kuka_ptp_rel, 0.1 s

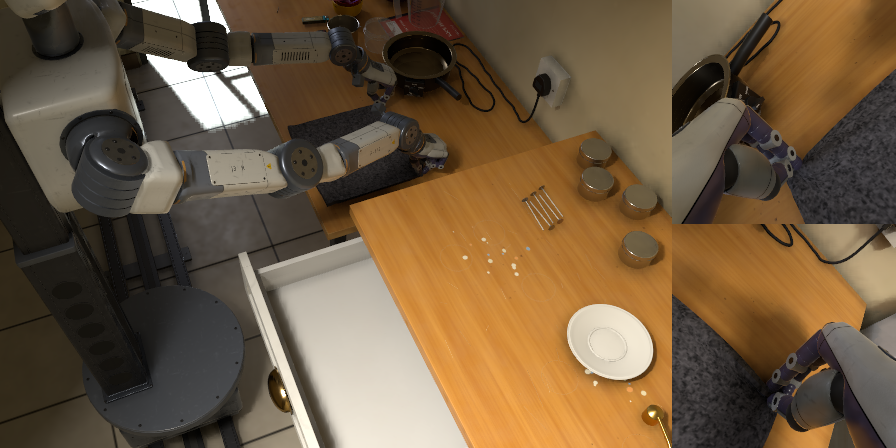R joints 60 -6 -59 21 35 -38 22, 745 -29 766, 0 0 -100, 98 19 0, 0, tips 15 35 124, 23 46 124, 6 46 124, -10 40 60, -21 39 54. L joints 47 13 -32 42 31 -46 2, 740 216 766, 1 0 -100, -99 16 -1, 0, tips 15 -47 121, 23 -44 124, 5 -42 121, -10 -40 62, -21 -39 56. Torso joints 728. Camera 134 -984 2004, 22 56 -80, 93 -37 0

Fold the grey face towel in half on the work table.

R: PTP_REL {A1 -1.45, A2 3.70, A3 -0.68, A4 9.18, A5 -2.22, A6 -4.44, A7 4.07}
L: PTP_REL {A1 -1.76, A2 1.71, A3 0.14, A4 5.80, A5 -0.88, A6 -2.98, A7 2.16}
L: GRIP(0.6)
L: SET_ring({ring_x 0.1, ring_y 0.0, ring_z -0.9})
